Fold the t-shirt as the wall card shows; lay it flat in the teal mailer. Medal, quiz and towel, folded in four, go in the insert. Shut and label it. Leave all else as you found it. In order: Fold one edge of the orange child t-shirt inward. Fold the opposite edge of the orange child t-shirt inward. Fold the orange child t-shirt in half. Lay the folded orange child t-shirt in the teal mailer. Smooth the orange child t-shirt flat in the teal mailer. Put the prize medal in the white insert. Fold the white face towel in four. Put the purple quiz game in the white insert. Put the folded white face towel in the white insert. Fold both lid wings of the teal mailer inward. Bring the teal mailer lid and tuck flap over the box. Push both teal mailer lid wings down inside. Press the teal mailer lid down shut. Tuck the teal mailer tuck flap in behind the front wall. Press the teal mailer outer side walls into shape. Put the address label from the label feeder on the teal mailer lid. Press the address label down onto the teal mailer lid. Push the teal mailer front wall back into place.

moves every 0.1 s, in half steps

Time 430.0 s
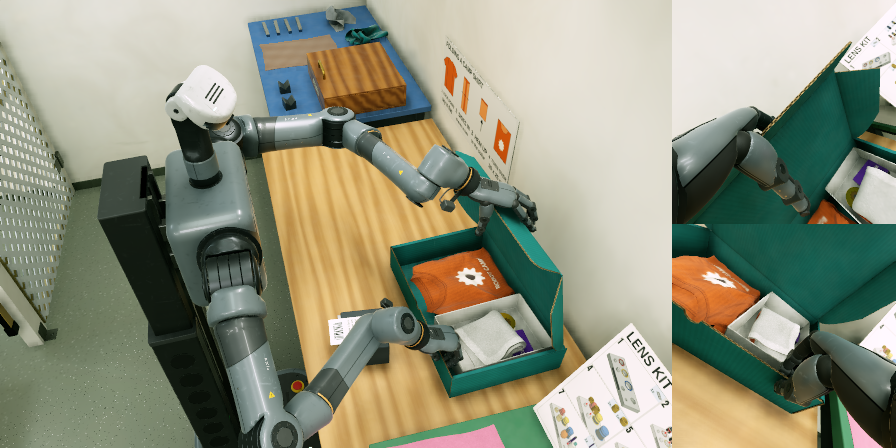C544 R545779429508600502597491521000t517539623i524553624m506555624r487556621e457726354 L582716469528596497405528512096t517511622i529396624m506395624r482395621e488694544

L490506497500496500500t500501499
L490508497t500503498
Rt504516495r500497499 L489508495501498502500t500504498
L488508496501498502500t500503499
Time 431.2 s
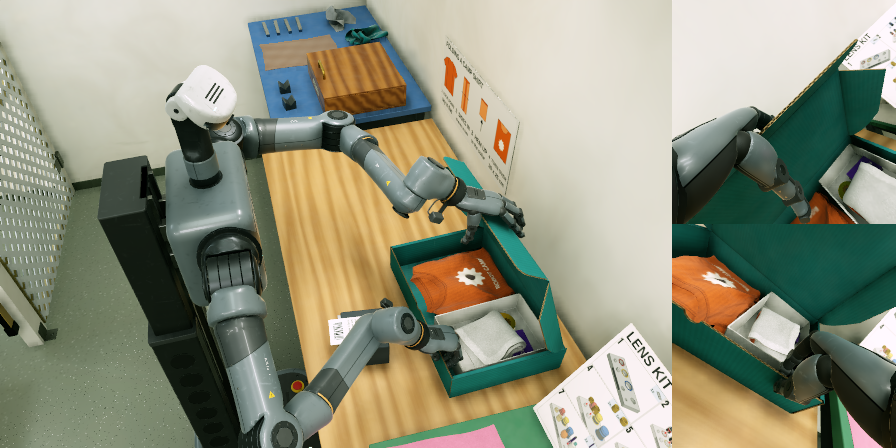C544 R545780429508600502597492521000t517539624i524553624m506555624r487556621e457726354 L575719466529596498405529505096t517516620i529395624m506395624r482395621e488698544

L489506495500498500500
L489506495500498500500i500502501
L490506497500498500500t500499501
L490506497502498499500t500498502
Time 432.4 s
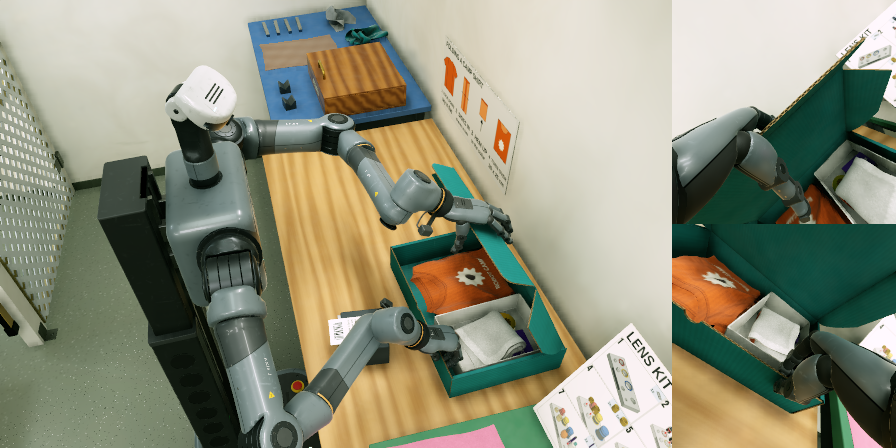C544 R545779429508600502597491521000t517539624i524553624m506555624r487556621e457727354 L569723464531595500405531499096t517515620i529395624m506395624r482395621e487700544

L490510497500498500500i500504501
Rt503516494i500491497m500495498 L490510497500496500500
L490510497
L490510497
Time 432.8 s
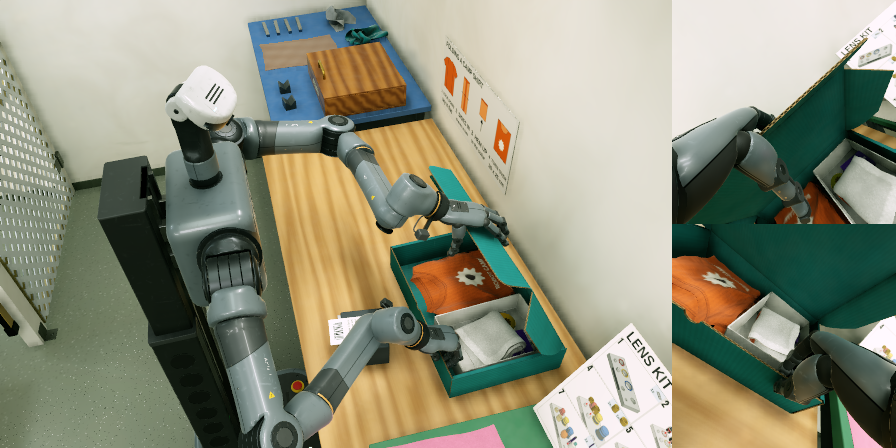C544 R545779429508600502597491521000t517539624i524554625m506555625r487556621e457727354 L567724463532595500405532497096t517516620i529396624m506395624r482395621e487701544

L490510497501498502500
L490512497t500499500
L488512496t500497502
L488514496502500499500t500496503i499506502
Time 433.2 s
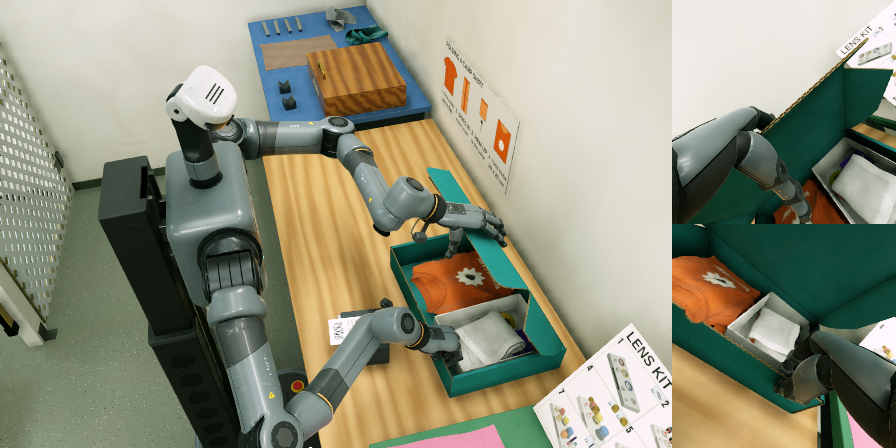C544 R545779429508600502597491521000t517539624i524553625m506555625r487556621e457727354 L566725463532595501405532496096t517515620i529394623m506395624r482395621e487702544

L488514496i499509503
L487514495i499512503
L487516495i499514504
R500500500 L503500500500500500500i498515504
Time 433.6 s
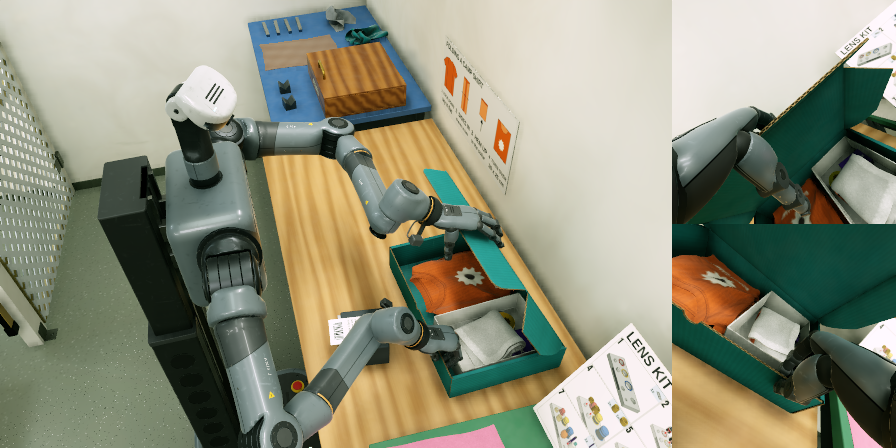C544 R544779429508600502597492521000t517539624i524553625m506554624r487555621e457726354 L564725463534594501406534495096t517511622i529394623m506395624r482395621e487703544

Li498518505
Li498517504
Li499512502
Li499510502
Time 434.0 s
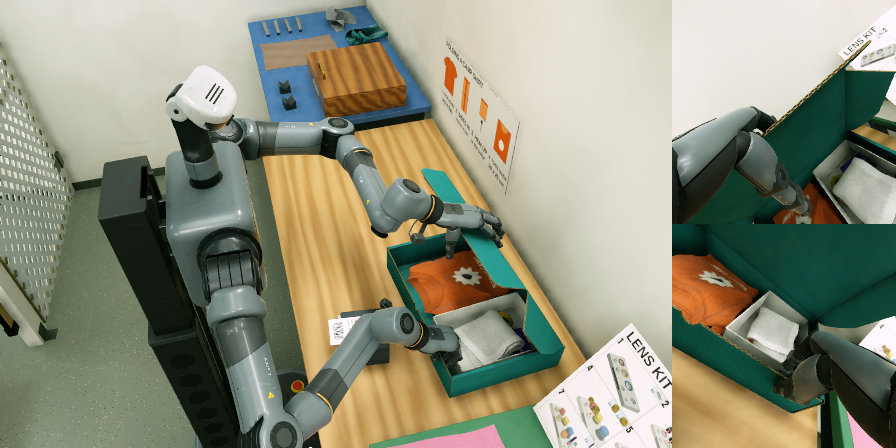C544 R544780429508600502597491522000t517539624i524553625m506554624r487555621e457726354 L565725463535594501406535494096t517512622i528401625m506395624r482395621e487703544

Lt500499500i499510502
hold
hold
Rt503517493i500493497
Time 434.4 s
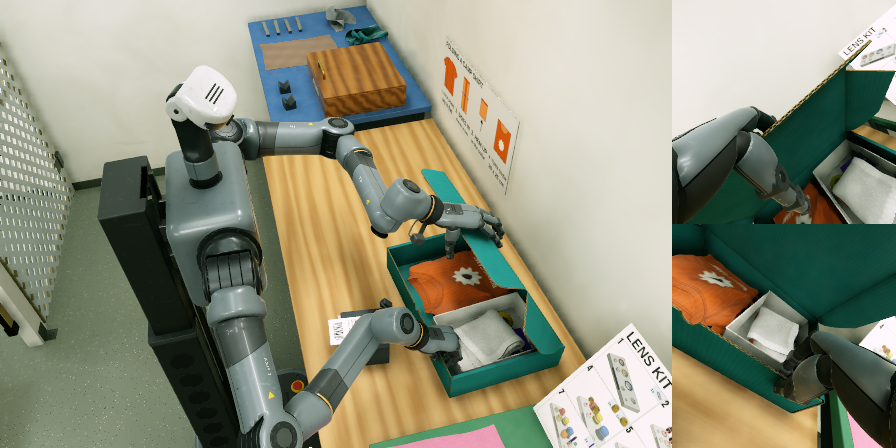C544 R544779429508600502597491522000t517539624i524553625m506554624r487555621e457726354 L565725463535594501406535494096t517511622i528401625m506395624r482395621e487703544

hold
hold
hold
hold
